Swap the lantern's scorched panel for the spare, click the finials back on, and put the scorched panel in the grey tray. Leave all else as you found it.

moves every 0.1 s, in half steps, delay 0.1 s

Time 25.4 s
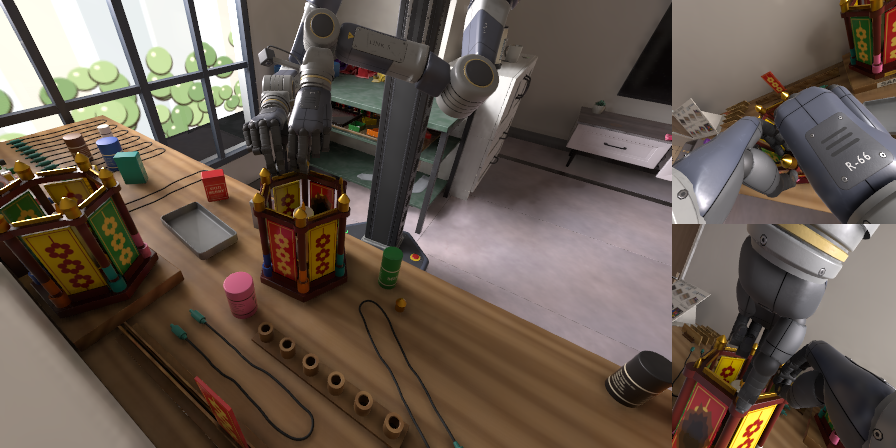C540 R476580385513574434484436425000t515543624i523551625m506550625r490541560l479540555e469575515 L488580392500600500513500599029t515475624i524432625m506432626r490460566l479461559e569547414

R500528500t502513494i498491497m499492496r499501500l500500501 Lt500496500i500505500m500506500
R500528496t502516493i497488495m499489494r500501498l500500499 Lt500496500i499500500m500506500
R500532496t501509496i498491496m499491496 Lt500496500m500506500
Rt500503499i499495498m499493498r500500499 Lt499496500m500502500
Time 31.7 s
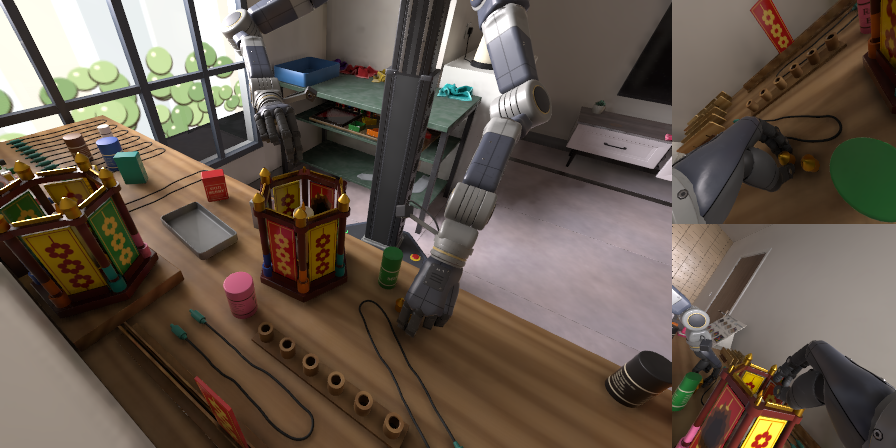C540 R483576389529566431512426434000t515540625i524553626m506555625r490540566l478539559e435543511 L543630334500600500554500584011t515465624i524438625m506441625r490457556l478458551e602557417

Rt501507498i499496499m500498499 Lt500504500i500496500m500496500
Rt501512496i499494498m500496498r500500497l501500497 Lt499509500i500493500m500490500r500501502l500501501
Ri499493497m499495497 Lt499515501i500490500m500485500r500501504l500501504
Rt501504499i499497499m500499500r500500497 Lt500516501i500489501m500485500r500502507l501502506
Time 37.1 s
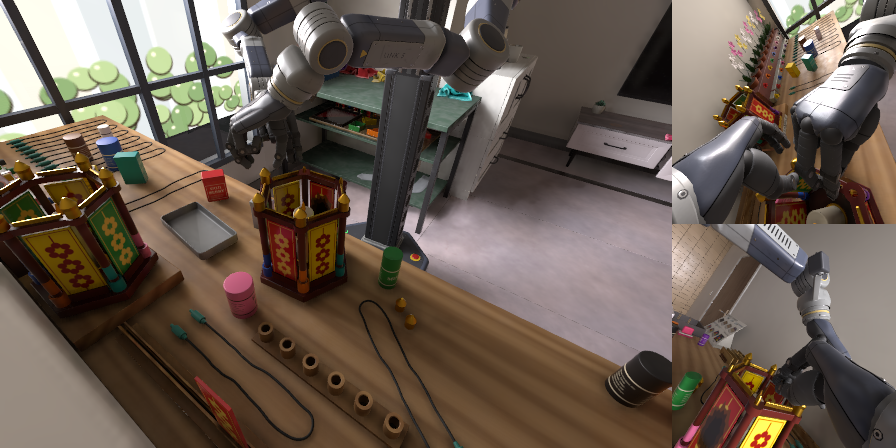C540 R483576389529567431513426434000t515543624i524551626m506553625r490541560l479540554e436543511 L470574380500600500599500487038t515480624i524426626m506427625r490460566l479461559e565531407

R506532502 L504540502t500495500i500506500m500505500
R504524502 L502522500t500496500i500506500m500505500
R502520502 Lt500496500i500506500m500505500
R502524500t501510496i498492497m499494497 Lt500496500i500506500m500505500
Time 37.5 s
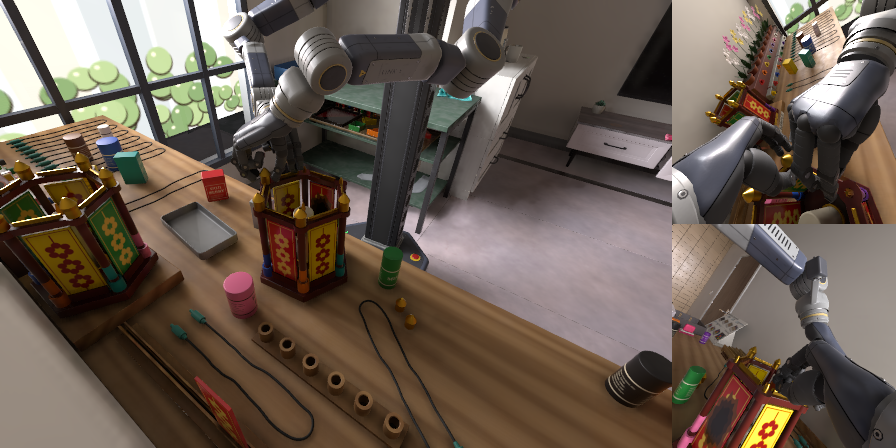C540 R484581389529566431513426434000t515546624i524552626m506554626r490541560l479540554e437545510 L470581380500600500599500487025t515474624i524434626m506433625r490460566l479461559e565535409

R504526498t501510496i497490496m499492496r500501498l500501498 Lt500495500i500506500m500505500
R504524498t501514492i496487494m499489494 L502500498t500495500i500506500m500505500
Rt502516492i495483494m499487493r500501497l500501498 Lt500498500m500505500
R502518500 Lt500495499i500503499m500502499
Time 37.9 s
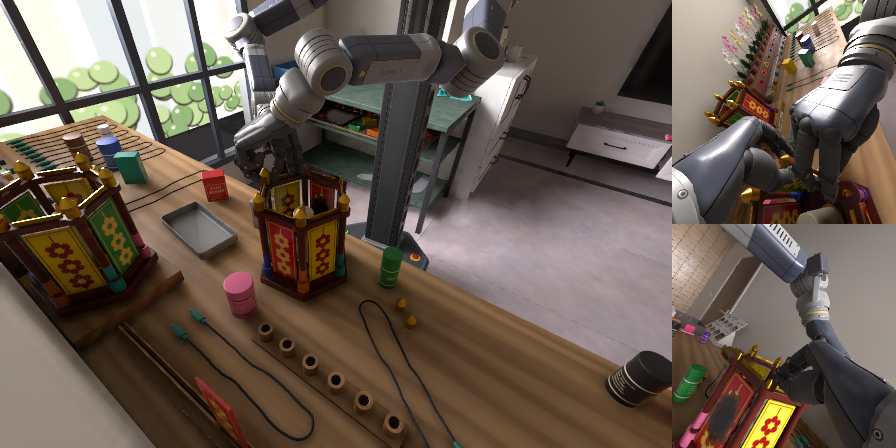C540 R484583390529565430513425435000t516553621i525554626m506555626r490542559l478541553e437545509 L471581380500600500599500487014t515469625i524442626m506440625r490460566l479461559e565535409

Rt502514493r500501498l500500499 Lt501486495i499507497m500505497r500500498l500500498
R500514502502500500500l500500499 Lt502477491i497511495m500509495r500500497
Lt502475490i497513495m500510495r500500497l501500497
Li497514495r500500497
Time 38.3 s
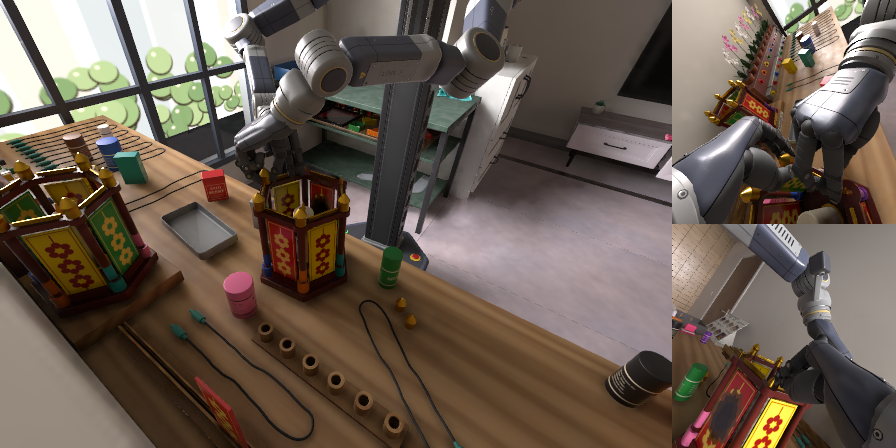C540 R484584389529565430513425435000t515556620i526549625m504554625r490543556l478542551e437545509 L471582380500600500599500487009t516467624i524443625m506442625r490460564l479461558e565535409

L502492500m499511495r500500497l501499497
L502488502r500500497
L500484502r500500497l500500498
L500482500r500499497l500500498
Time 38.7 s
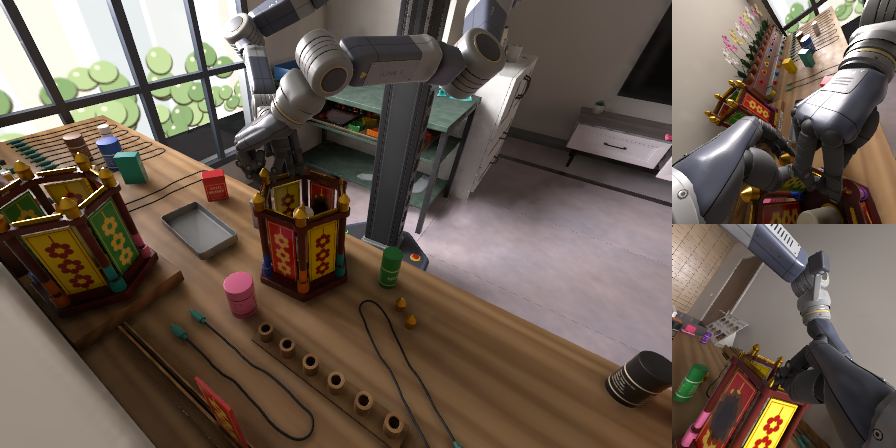C540 R484584389530565430513425435000t515556620i526549625m504554625r490543556l478542551e437545509 L471581380500600500599500487009t516466624i524443626m506442625r490460560l479460554e565535409

L502480502
L504490502
L502492502m500510495r499499499l500499499
L500490502
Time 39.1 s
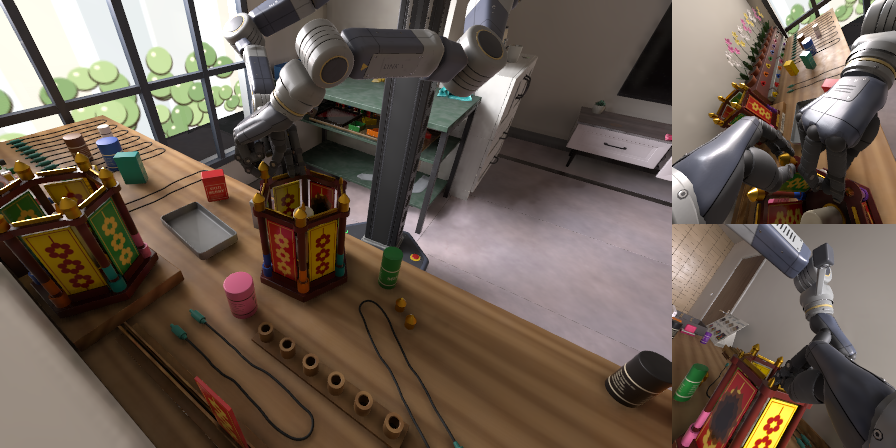C540 R484584389530565430513425435000t515556620i526549625m504554625r490543556l478542551e437545509 L471578380500600500599500487008t516466624i524444626m506442625r490459558l479460552e565534408

L500486502
L502482502r500499499l500499499
hold
hold
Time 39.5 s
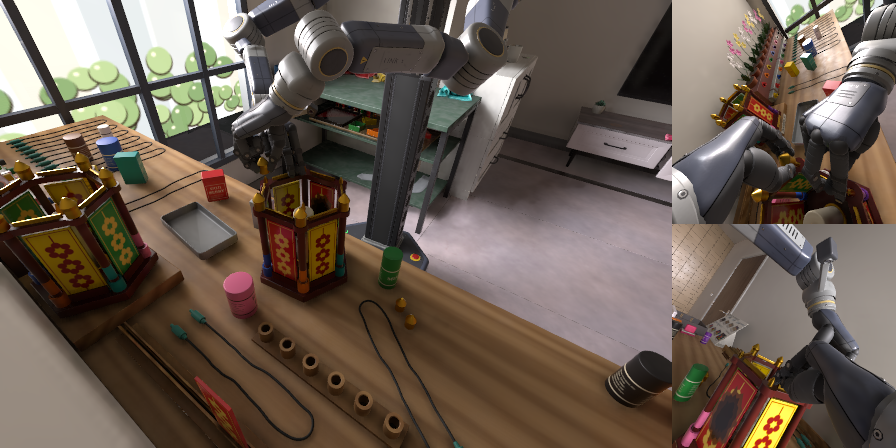C540 R484584389530565430513425435000t515556620i526549625m504554625r490543556l478542551e437545509 L471575380500600500599500487008t515466624i524444626m506442625r490458557l478459552e565533408

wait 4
L500500502
hold
hold
hold
R498504502t502509495i495490495m501488494 L514484495500496500500t502480493i497512495m499509496r500499499
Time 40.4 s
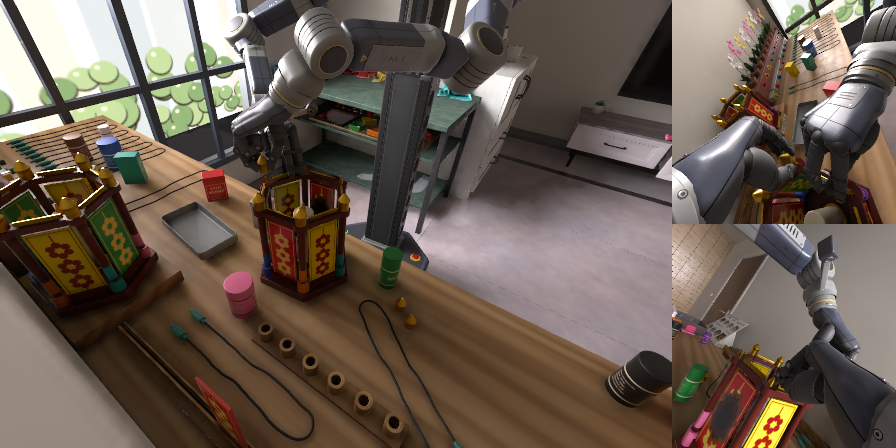C540 R484584389530565430513425435000t515556620i526549625m504554625r490543556l478542551e437545509 L471575380500600500599500487008t515466624i524444626m506442625r490458556l478458551e565533408

R498496502t501497500i497497498m501494496r500498504l501499503 L533470487500490500500t502482494i497511495m499508497
R500486502t500485504i499506500m501501499r500496506l501497505 L563476475500482500500t502484495m500507497e563506481
R500478504t500481505i499510501m501504500r500499505l500498504 L592492466502474500500t502485495i497510496e587518484
R502472504t500482505i500509501r500500503 L606498460502470500500m500506497e594526492
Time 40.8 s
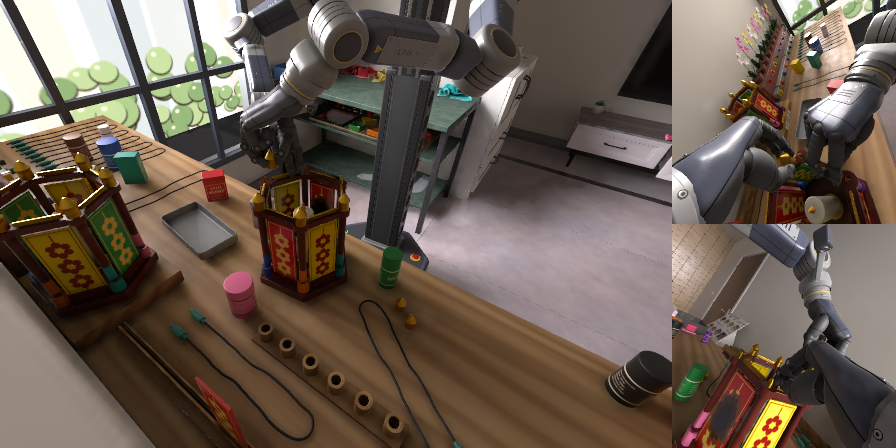C540 R484583389529566431513426434000t515553620i524549624m505554625r490541560l478540554e437545509 L477571377500600500600500495009t515467624i524444625m506442625r490457556l478458551e572533405

R502470502m501504501r500500502l501500502 L608498461500468500500t502485495i498509496e590526500
R502472502r500500502l501500502 L608500459500468500500t502486496i498509497e586524506
R502476500500502500500t500483505i501507502r500500502 L604500458500470500500m500505498e576518509
R500486494502512498500r500500502l500500502 L602500458500470498500e570516513
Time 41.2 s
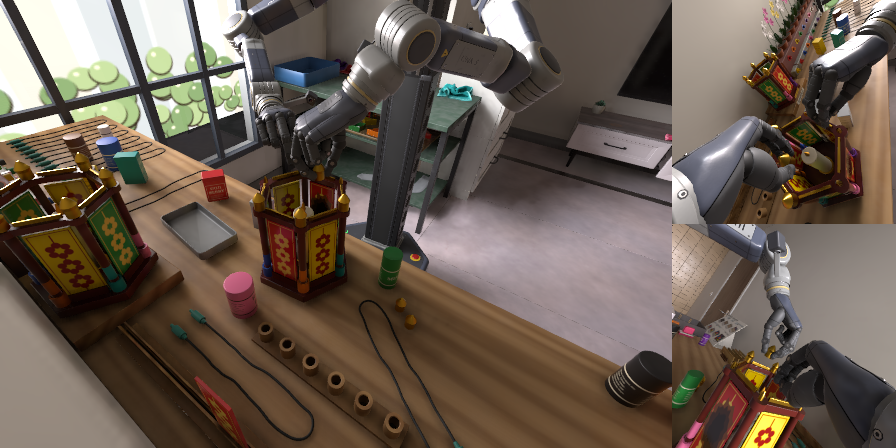C540 R484577390529566431513426434000t514551620i524553624m505556624r490540563l479539557e436543511 L500571368499600500598501519009t515467624i524443625m506442625r490457556l478458551e593539404

R497492488506522496500r500500502 L600500460500470498500e563514515
R495494486506526494500 L596500464500472500500e557512516
R493494488506526496500i499500500m501500500 L590500466500474500500
R491496486506528496500 L592502464500474500500
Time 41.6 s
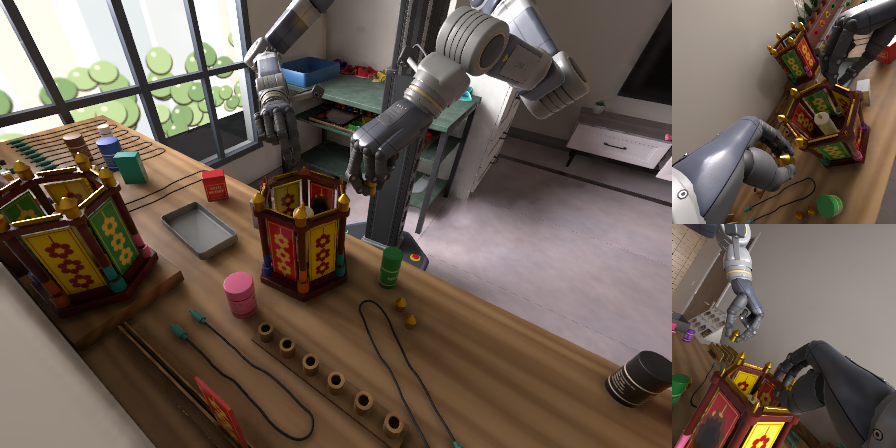C540 R483575387522568430502428431009t514535624i524559626m506558625r490540566l478539559e452564516 L521571358499600500592501540009t515467624i524443626m506442625r490457556l478458551e608543408

R487502485508532494500 L596506460500472500500
R487504485510534494500 L596524460502470498500
R485502485510536494500 L588546466502472498500e537520530
R485500485508536494500 L569570473500478500500e527526531
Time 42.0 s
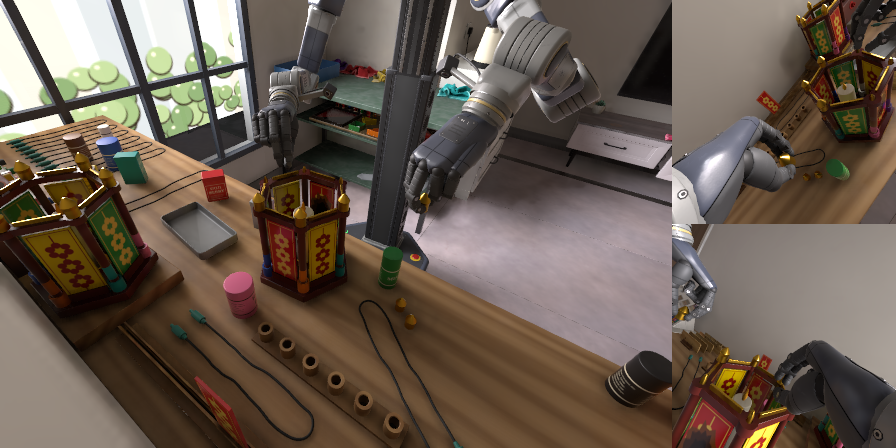C540 R480575383509572431484433427009t515535624i523559626m507558625r490541566l478539559e479578512 L542574349499600500581500558009t515467624i524443626m506442625r490457556l478458551e618546413

R485498483508534494500 L547590482498486500500t502487496
R485496483508534494500 L524602493498494498500
R485494481506534496500 L508608500
R487494481506534496500 L500610502500498500500
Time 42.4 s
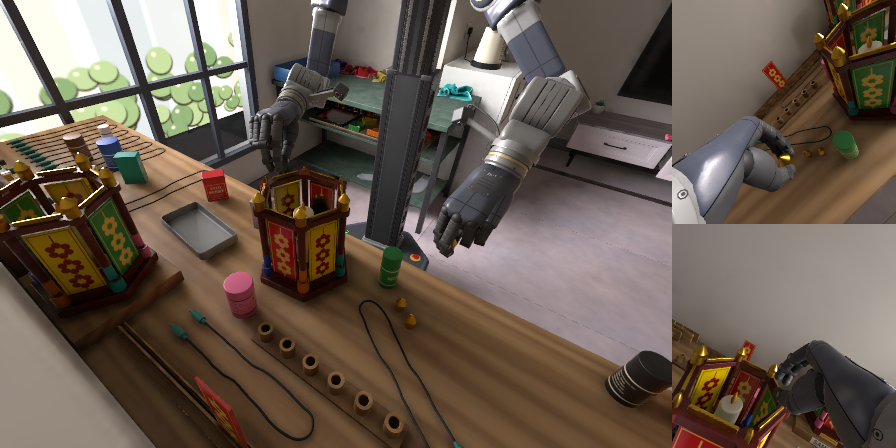C540 R477576380496577437462440430009t515535624i523559626m507558625r490541566l478539559e487579505 L553592345500600500574500567009t515467624i524443626m506442625r490457556l478458551e621554421

R489494482508534494500 L498610502e479526517
R489496482508534494500 L498602504e480520511
R489496482508534494500 L500588504e478516507
R489496484508532494500 L500570504
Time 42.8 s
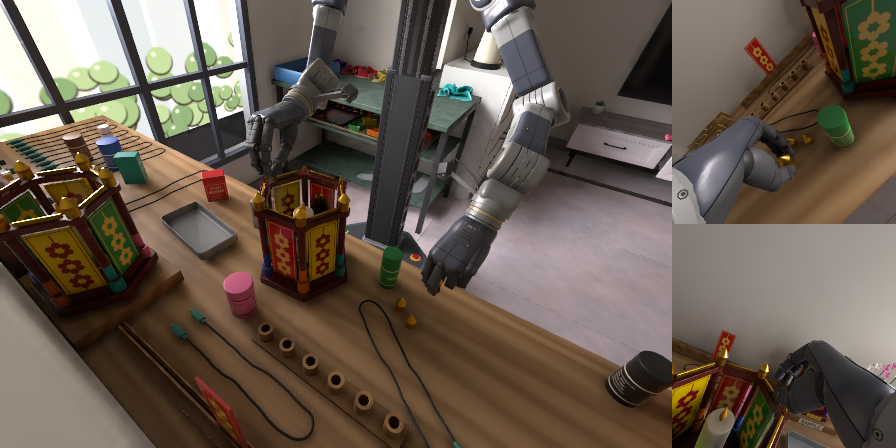C540 R474576375483581444443446438009t515535624i523559626m507558625r490541566l478539559e488576495 L553616345499600501573500568009t515467624i524443626m506442625r490457556l478458551e617560425

R491496486508528496500 L500554502
R492498492506518498500 L500536502
R496498498502508498500 L500516504
hold
